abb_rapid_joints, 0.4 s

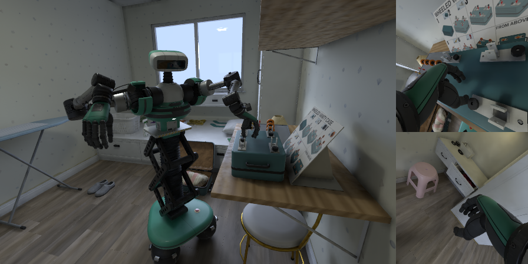R joints 134 98 -107 115 -114 87 -131, 422 -490 1117, 1 1 -100, 82 -57 0, 42, tips 15 18 125, 21 75 125, 4 76 125, -12 76 122, -28 78 109. L joints 111 18 -112 78 82 -102 131, 557 132 1018, -1 0 -100, -25 -97 1, 40, tips 11 -20 124, 24 -75 126, 7 -75 126, -10 -40 66, -22 -39 59. Torso joints 283. Base. Camera 1103 -626 1336, -75 59 -30, 63 78 -4
T_ROB_R: MoveAbsJ [134.0,98.2,-107.2,115.2,-114.1,87.4,-131.2], vmax, fine, tool0;
T_ROB_R: g_MoveTo 42.0;
T_ROB_R: Set_thumb [15.0,18.3,124.5];
T_ROB_R: Set_index [21.0,74.8,124.8];
T_ROB_R: Set_middle [4.1,75.8,125.0];
T_ROB_R: Set_ring [-12.4,76.3,121.8];
T_ROB_R: Set_little [-27.6,77.8,109.1];
T_ROB_L: MoveAbsJ [111.3,17.6,-111.8,77.8,82.1,-102.5,130.5], vmax, fine, tool0;
T_ROB_L: g_MoveTo 40.3;
T_ROB_L: Set_thumb [11.3,-19.9,123.8];
T_ROB_L: Set_index [23.5,-75.4,125.6];
T_ROB_L: Set_middle [6.6,-75.0,125.8];
T_ROB_L: Set_ring [-10.0,-40.3,65.7];
T_ROB_L: Set_little [-21.7,-39.4,59.5];
Set_torso [282.6];
Set_base [0.0,0.0,0.0];

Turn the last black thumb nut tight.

T_ROB_R: MoveAbsJ [134.0,98.3,-107.1,115.4,-114.1,87.5,-131.2], vmax, fine, tool0;
T_ROB_R: g_MoveTo 42.1;
T_ROB_R: Set_thumb [15.0,18.7,123.8];
T_ROB_R: Set_index [21.0,75.0,124.8];
T_ROB_R: Set_middle [4.1,75.9,125.0];
T_ROB_R: Set_ring [-12.5,76.5,121.7];
T_ROB_R: Set_little [-27.5,77.6,109.1];
T_ROB_L: MoveAbsJ [109.5,12.4,-110.9,70.4,81.7,-102.6,128.6], vmax, fine, tool0;
T_ROB_L: g_MoveTo 40.9;
T_ROB_L: Set_thumb [15.0,-18.9,124.9];
T_ROB_L: Set_index [23.5,-74.7,125.9];
T_ROB_L: Set_middle [6.5,-75.1,125.8];
T_ROB_L: Set_little [-21.5,-39.5,59.6];
Set_base [0.3,0.0,0.0];
